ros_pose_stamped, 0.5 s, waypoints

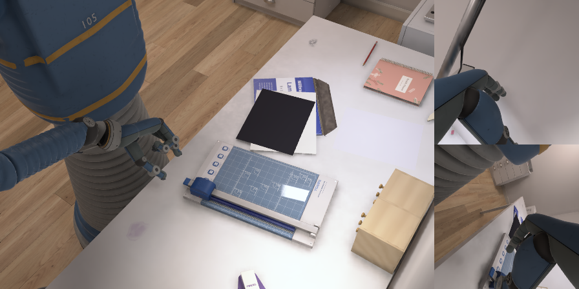R 419 -62 117, 61 12 -79, -19 98 0, 45, tips 26 26 198, 26 124 200, 11 70 120, -18 65 106. L 752 392 813, 65 -63 -41, -72 -70 -6, 154, tips 26 17 196, 37 -167 198, 7 -168 200, -22 -169 194. Camera 1137 -640 1275, -42 48 -77, 80 60 -6
right_pose: {position: {x: 0.4187, y: -0.0620, z: 0.1167}, orientation: {x: -0.090, y: 0.941, z: 0.032, w: 0.325}}
right_gripper: {position: 0.0454}
right_thumb: {thumb_x: 0.0262, thumb_y: 0.0260, thumb_z: 0.1981}
right_index: {index_x: 0.0263, index_y: 0.1243, index_z: 0.1999}
right_middle: {middle_x: 0.0109, middle_y: 0.0703, middle_z: 0.1199}
right_ring: {ring_x: -0.0184, ring_y: 0.0645, ring_z: 0.1063}
left_pose: {position: {x: 0.7525, y: 0.3916, z: 0.8131}, orientation: {x: 0.768, y: -0.343, z: 0.508, w: 0.186}}
left_gripper: {position: 0.1536}
left_thumb: {thumb_x: 0.0264, thumb_y: 0.0173, thumb_z: 0.1964}
left_index: {index_x: 0.0371, index_y: -0.1670, index_z: 0.1985}
left_middle: {middle_x: 0.0070, middle_y: -0.1677, middle_z: 0.1996}
left_ring: {ring_x: -0.0221, ring_y: -0.1686, ring_z: 0.1937}

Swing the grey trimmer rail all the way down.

right_pose: {position: {x: 0.3993, y: -0.0654, z: 0.1563}, orientation: {x: -0.091, y: 0.941, z: 0.029, w: 0.324}}
right_gripper: {position: 0.0461}
right_thumb: {thumb_x: 0.0263, thumb_y: 0.0256, thumb_z: 0.1981}
right_index: {index_x: 0.0258, index_y: 0.1247, index_z: 0.1998}
right_middle: {middle_x: 0.0109, middle_y: 0.0703, middle_z: 0.1200}
right_ring: {ring_x: -0.0183, ring_y: 0.0645, ring_z: 0.1059}
left_pose: {position: {x: 0.7532, y: 0.3917, z: 0.8129}, orientation: {x: 0.768, y: -0.343, z: 0.508, w: 0.185}}
